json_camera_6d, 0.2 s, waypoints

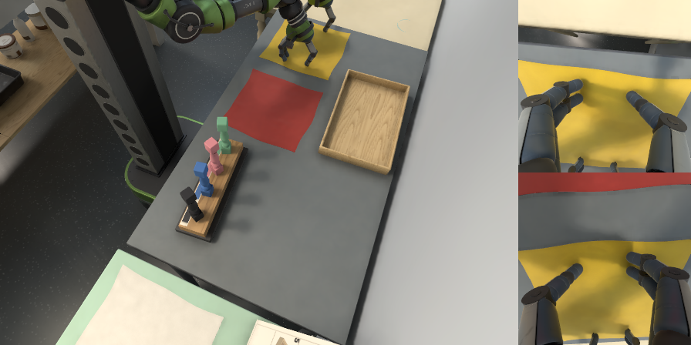R 131 -399 1174, -1 48 88, -91 -36 19, 62, tips 0 -40 145, 12 38 146, -12 39 147. L 212 -556 1262, -1 48 88, 91 37 -19, 62, tips 0 40 145, 12 -39 147, -12 -39 147. Base. Camera 841, 0 -48 -88
{"right": {"position": [0.131, -0.399, 1.174], "rotation": [-0.409, 0.799, -0.441, -0.913, -0.361, 0.192], "gripper": 0.062, "thumb": [0.000, -0.040, 0.145], "index": [0.012, 0.038, 0.146], "middle": [-0.012, 0.039, 0.147]}, "left": {"position": [0.212, -0.556, 1.262], "rotation": [0.413, -0.798, 0.438, 0.911, 0.367, -0.190], "gripper": 0.062, "thumb": [0.000, 0.040, 0.145], "index": [0.012, -0.039, 0.147], "middle": [-0.012, -0.039, 0.147]}, "base": [0.000, 0.000, 0.000]}

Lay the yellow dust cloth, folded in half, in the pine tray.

{"right": {"position": [0.129, -0.396, 1.181], "rotation": [-0.422, 0.794, -0.438, -0.906, -0.373, 0.198], "gripper": 0.061, "thumb": [0.000, -0.040, 0.145], "index": [0.012, 0.039, 0.146], "middle": [-0.012, 0.039, 0.147]}, "left": {"position": [0.212, -0.552, 1.264], "rotation": [0.427, -0.792, 0.437, 0.904, 0.381, -0.193], "gripper": 0.061, "thumb": [0.000, 0.040, 0.146], "index": [0.012, -0.039, 0.147], "middle": [-0.012, -0.038, 0.147]}, "base": [0.000, 0.000, 0.000]}
